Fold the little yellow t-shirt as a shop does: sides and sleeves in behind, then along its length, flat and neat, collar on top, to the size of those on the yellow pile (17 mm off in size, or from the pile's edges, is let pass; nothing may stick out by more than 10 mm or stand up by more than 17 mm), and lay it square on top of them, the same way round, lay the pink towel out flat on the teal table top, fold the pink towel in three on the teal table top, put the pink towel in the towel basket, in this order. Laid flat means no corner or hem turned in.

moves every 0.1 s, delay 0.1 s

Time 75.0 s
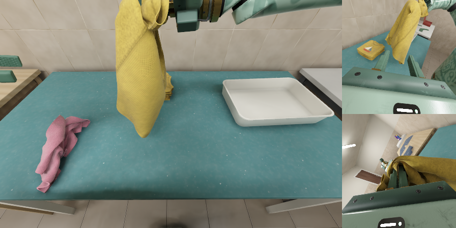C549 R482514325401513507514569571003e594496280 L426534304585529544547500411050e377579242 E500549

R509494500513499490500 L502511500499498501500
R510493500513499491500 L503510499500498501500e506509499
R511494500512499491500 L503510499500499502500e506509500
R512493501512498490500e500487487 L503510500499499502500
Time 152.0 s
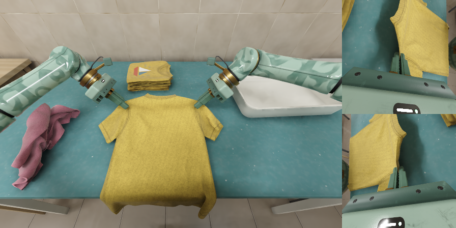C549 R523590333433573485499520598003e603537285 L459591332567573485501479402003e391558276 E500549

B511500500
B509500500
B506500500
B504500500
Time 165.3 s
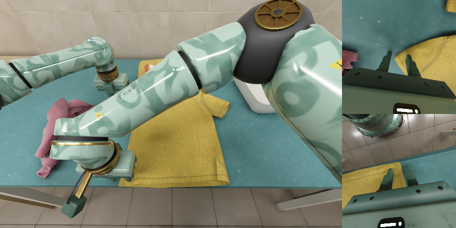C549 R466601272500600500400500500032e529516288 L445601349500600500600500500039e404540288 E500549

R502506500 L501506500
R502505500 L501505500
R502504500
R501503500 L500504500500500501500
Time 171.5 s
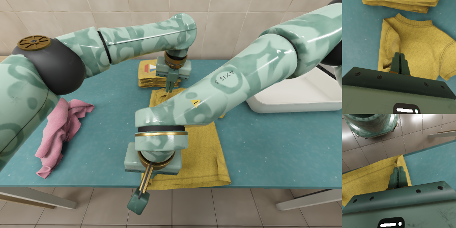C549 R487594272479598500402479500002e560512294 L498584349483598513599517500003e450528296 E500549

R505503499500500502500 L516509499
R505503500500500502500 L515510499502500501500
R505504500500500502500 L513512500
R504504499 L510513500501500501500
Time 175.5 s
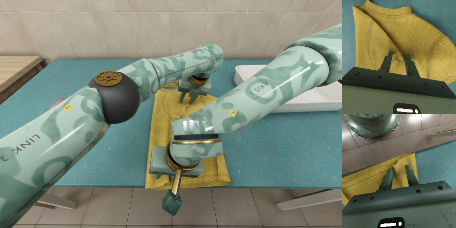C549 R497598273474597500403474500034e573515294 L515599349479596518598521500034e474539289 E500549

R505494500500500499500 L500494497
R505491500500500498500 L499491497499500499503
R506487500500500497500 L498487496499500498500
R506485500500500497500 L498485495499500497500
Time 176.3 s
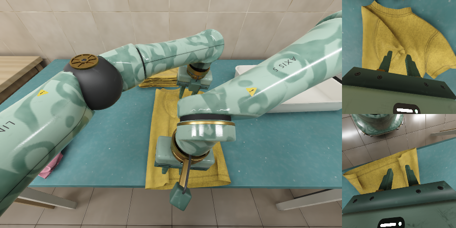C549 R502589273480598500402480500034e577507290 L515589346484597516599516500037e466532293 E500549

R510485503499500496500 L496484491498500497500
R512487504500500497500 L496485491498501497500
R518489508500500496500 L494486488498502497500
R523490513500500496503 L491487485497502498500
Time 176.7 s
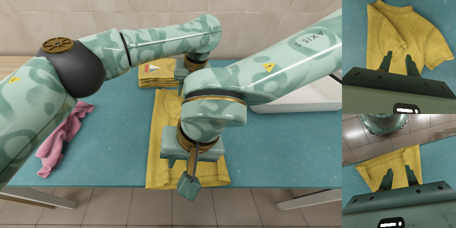C549 R507582275486599499401486500034e581503287 L513583342489598514599511499037e459528294 E500549

R529491519500500496500 L486487482497503499500
R534491523500500497500e530494483 L484487479497504498500
R538491527500500496500 L481487476496504498500
R540491530501500496500 L479487475496504498500
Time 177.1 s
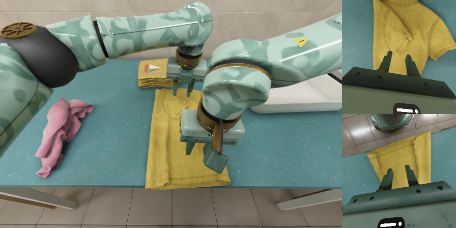C549 R519578283491600499400491500034e592500282 L508577335493599511600507495037e447523296 E500549

R541492531500500496500 L479488475496504498500
R543492532500500496500 L478488474496504499500
R542493532 L478490475496503499500
R539494531501500497500 L479491476496503499500
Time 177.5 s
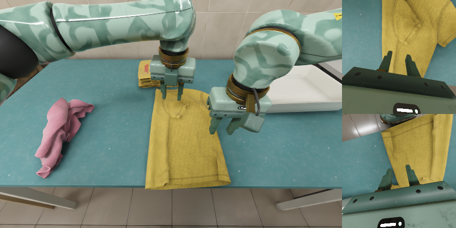C549 R536575296495600499400495499037e604501274 L499572324497600507599504488037e433519295 E500549

R535495528501501497500 L482492478496503499500
R531496525501501497500 L484493481496503499500
R525497520500500497500 L487494486
R518498514 L490496490498501499500
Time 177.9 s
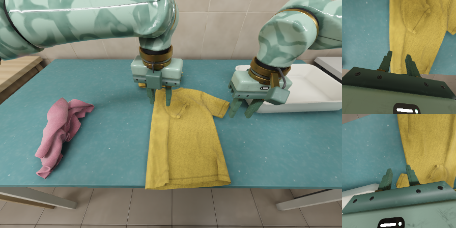C549 R551573308498600499400498500037e611502269 L491568315499600502599501484037e422516292 E500549

R509498508 L495498494
R503499502501500499500e499497499
Re498497500 L500500499
hold
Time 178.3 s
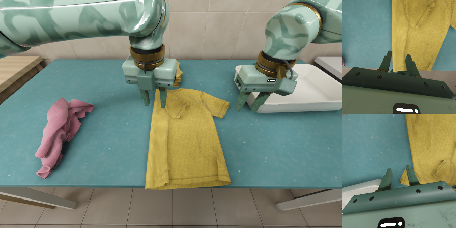C549 R556572312500600499400500500037e611502269 L489568312500600500599500483037e419516291 E500549

R500500501 L500500499
R500501505 L506501495
R501501509 L513503490500499500497
R502502513 L518505485500498501500
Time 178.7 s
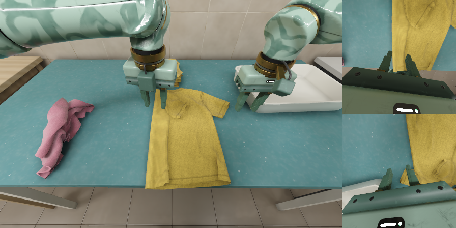C549 R556573314500600500400500500037e611502269 L490568312500600500599500483037e420516292 E500549

R503504516 L521506482500497500500
R503505518 L523507480500497500500
R503505520 L525508479500497500500
R504506521 L528509478500497500500e526502504
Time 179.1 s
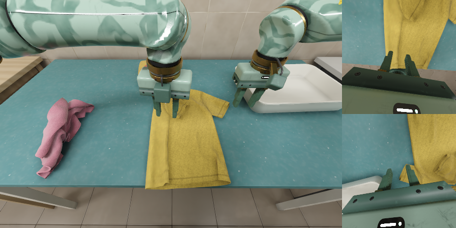C549 R557575320500600499400500500037e608503272 L498571305499600500599501487034e427515293 E500549

R504507522 L529510477500496499500
R504507523 L530511476500496499500
R503507523501500500500 L530511476500497500500
R504508522 L530511476500497500500
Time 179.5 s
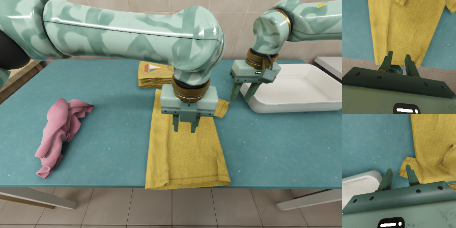C549 R559578330500600499400500500037e604506277 L511575295499600500600501492034e439515294 E500549

R504509522 L529512477500497499500
R503509520 L527512479500497499500
R502509519 L525512479500497500500
R502509517 L524512481500498500500e526510497
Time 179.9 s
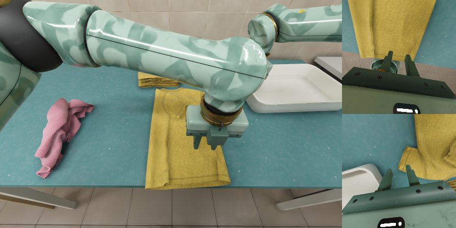C549 R561582340500600499400500500037e600509282 L523581285499600500600501497034e452515293 E500549

R502509515 L521512484500498499500e523511497
R502509512501500500500 L518512488
R501509509 L514512490
R501510507 L511511492
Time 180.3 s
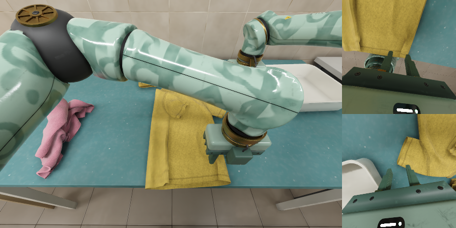C549 R561586346500600500400500500037e596513286 L533586279499600500600501500034e463519292 E500549

R501511506 L510512494
R500513504 L509514495500500500500
R500514504 L508515495
R500514503 L507514496
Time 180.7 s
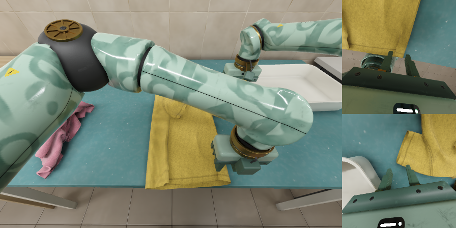C549 R562591349500600500400500500037e594517288 L537592276499600500600501500034e468522291 E500549

R500513503 L506512497
R500510502 L504510498
R500507501 L502507498
R500503500 L501503499
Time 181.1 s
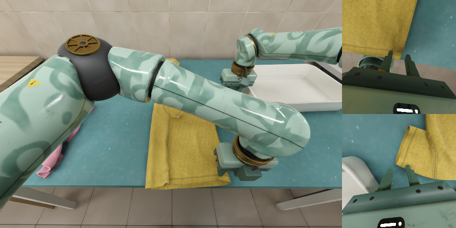C549 R562597351500600500400500500037e593521289 L540598275499600500600501500034e471526290 E500549

hold
hold
L500500499
R500502499 L500502500
R500505499 L500505500
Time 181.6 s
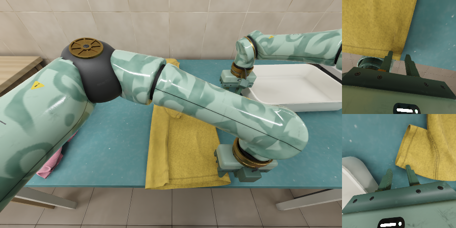C549 R562598351500600500400500500037e593521289 L540599275499600500600501500034e471527290 E500549

R500507499 L501506500
R500507499 L501506500
R500506499 L501505500
R500506499 L501506500
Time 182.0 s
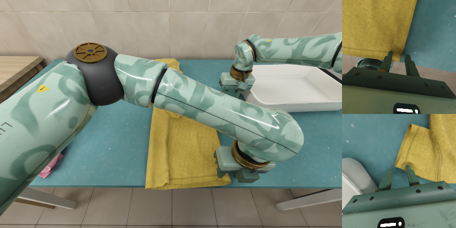C549 R562601351500600500400500500037e593523290 L541601275499600500600501500034e472528290 E500549

R500507499 L501506500
R500507499 L501505500
R500506499 L500505500
R500505499 L500504500500500500497
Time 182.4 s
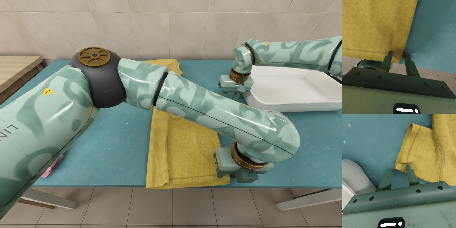C549 R562603351500600501400500500037e593524290 L541603276499600500600501500034e473530290 E500549

R500504499 L501503500500500499497
R500503499 L501502500
hold
R500502499
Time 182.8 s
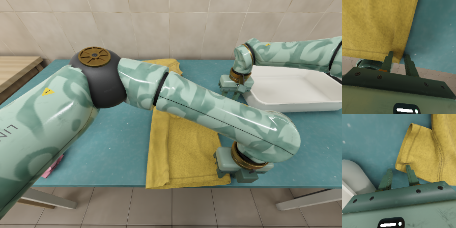C549 R562603351500600500400500500037e593524290 L541603275499600500600501500032e473529290 E500549

L500501500
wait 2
R500502499500500500494 L500502500500500500494
R499502499
R498502499500500500492 L499501499500500500495
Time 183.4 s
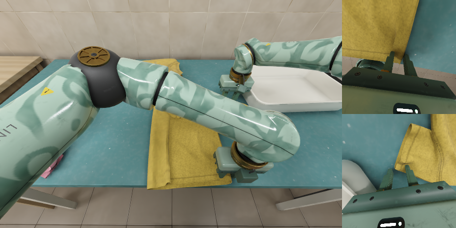C549 R562603351499600501400499500031e594524290 L541603275499600500600501500026e472529290 E500549

R497501499 L497501499
R497502499499500499493 L497501499500500499495
R496502500 L497502500
R496501500500500500494 L497502500500500500495
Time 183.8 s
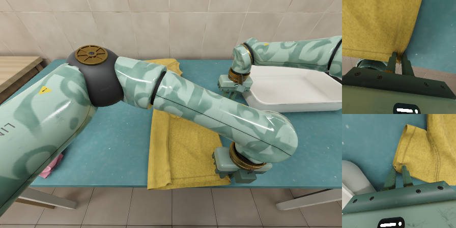C549 R561603350500600500400500500018e593524290 L540603275500600501600500500015e472529290 E500549

R496502499 L497501500
R497502499500500500496 L497501500500500500497
R497501499 L496502500
R497501500500500500495 L497502500500500500495
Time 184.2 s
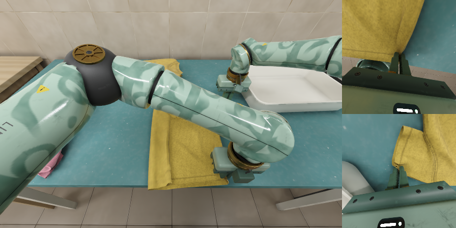C549 R559603350500600500400500500005e592524290 L539603275500600500600500500005e471529291 E500549

R496502500 L497501500
L497501500
R498501499 L497502500
hold
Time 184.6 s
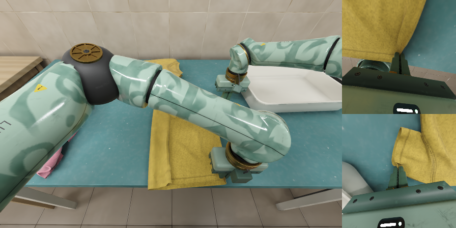C549 R558603351500600501400500500002e591524291 L538603275500600500600500500003e470529291 E500549

R499502500
L499501500
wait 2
R499497499 L499500500
R497493499 L499498500
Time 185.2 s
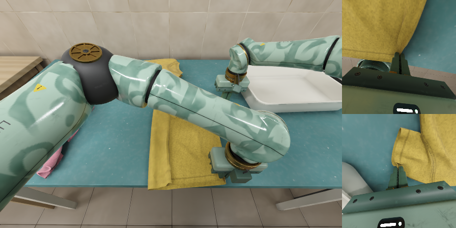C549 R558603350500600500400500500002e591524291 L538603275500600500600500500003e469529291 E500549

R495487500500500499500 L498495500
R494483499500499499500 L497493499500500499500
R493482499500499499500 L497493499
R491482499 L497493499499500499500
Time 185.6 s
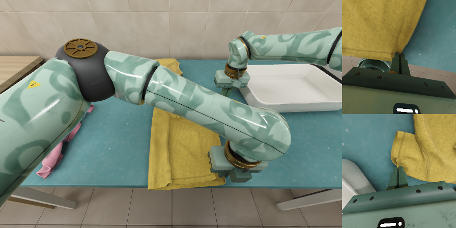C549 R556597350501600501400501499002e590521290 L537600275501600500600499500003e468527291 E500549

R490484499500500499500 L497493499
R489485500501500499500 L496494499500500499500
R487486499501500498500 L495495500500500498500
R485486499 L495494500
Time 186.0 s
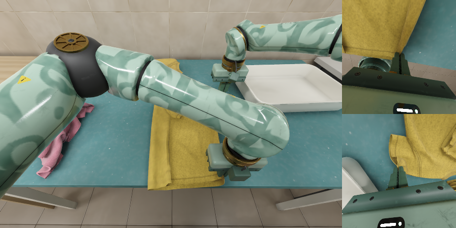C549 R552591350502600501400502499002e588517290 L535598275502600500600498500003e466526292 E500549

R483487500501500498500 L494494499500500498500
R482488499502500498500 L494495499
R480489499 L494495499500500498500
R480490499502499499500 L493496499500499498500
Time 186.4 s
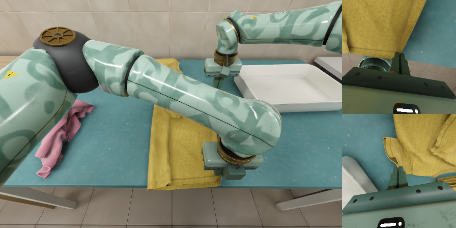C549 R544585350505600503400505499002e583514291 L533596275505600500600495500003e462524293 E500549

R479492500502499498500 L493496499500500497500
R478492499502500498500 L493496500500500497500
R477492499501500498500 L492497499500500498500
R477493499502500498500 L492497499500500498500
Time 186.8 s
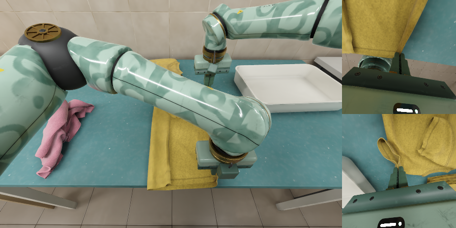C549 R535582350507600506400507499002e577512292 L530594275509600500600491501003e457524294 E500549

R476495500502500498500 L492498499500500497500
R476497499502499498500 L492498500500500497500
R477499499502500498500 L492499499500500497500
R477500499502500498500 L492499499500500497500
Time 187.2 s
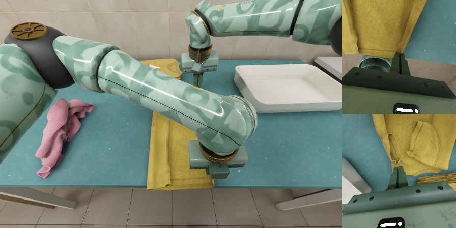C549 R525580350510599509401511499002e568511293 L527593275513599500599487500003e452524295 E500549

R476501499502500498500 L492500499500500498500
R476501499502499497500 L492500500500500498500
R477502499502499498500 L492500500500500497500
R478503499502500498500 L492500499500500497500
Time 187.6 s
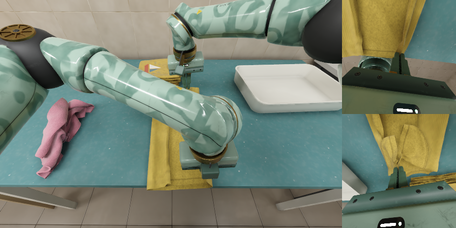C549 R515581350514598511401514498002e558512294 L523593275517599500599483500003e447524296 E500549

R480503500502500498500 L493501499500500498500
R481504500502500498500 L493501499500500498500
R481506499 L493501500500500498500
R481507499502500498500 L494502499500500498500
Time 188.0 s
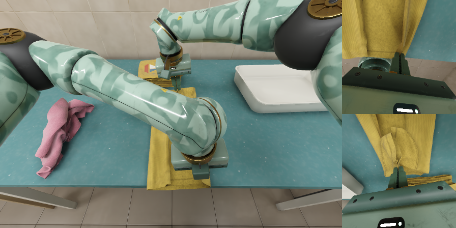C549 R506583350517598514401517499002e549514294 L520594275520598500598480500003e441526296 E500549

R482509499 L494503499500500498500
R484510499502499499500 L494504499500500498500
R487511499501499499500 L495504500500500498500
R489511500501500499500 L496504500
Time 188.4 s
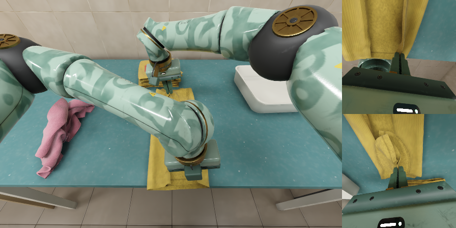C549 R499587350519597516402519499002e541518293 L517595275523597500597477500003e437528297 E500549

R490513500501500499500 L497505499500500499500e496509500
R491515499501500499500 L498506499
R493516499501500499500e493516500 L498506500500500499500
R494515499 L498505500
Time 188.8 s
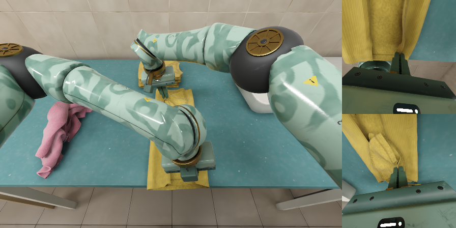C549 R495593350520597517402521499002e535523292 L516598275524597500597476500003e435531297 E500549

R495513500 L498504499500500499500
R497509499 L499503499
R499504499
R500501499 L500500500
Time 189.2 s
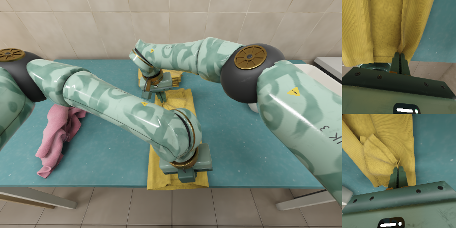C549 R493598350520596517402521499002e533529292 L516600275525597500597475500003e434533297 E500549

hold
hold
L500500498
R500499498 L500499497
R500499496 L500499496
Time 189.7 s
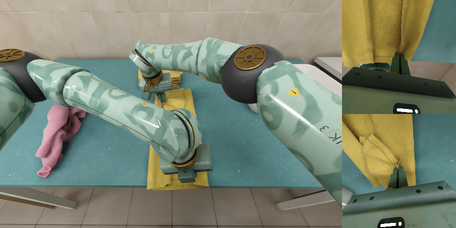C549 R493599350520596517402521499002e533529292 L515600275525597500597475500003e433533297 E500549

R500499495 L500499496
R500499495 L500500495
R500498495 L500500495
R500498495 L500499496
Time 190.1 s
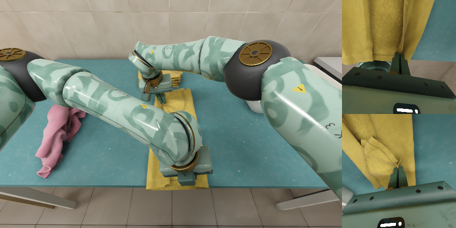C549 R493599348520596517402521499002e534528293 L515600273525597500597475500003e434533297 E500549

R500499495 L500499498
R500500496
hold
hold
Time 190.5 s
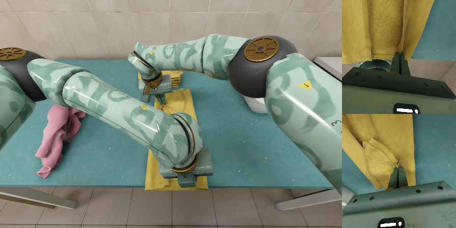C549 R493598346520596517402521499002e536526293 L515600272525597500597475500003e434533297 E500549

hold
B496500500
B487500500
B480500500
B483500500
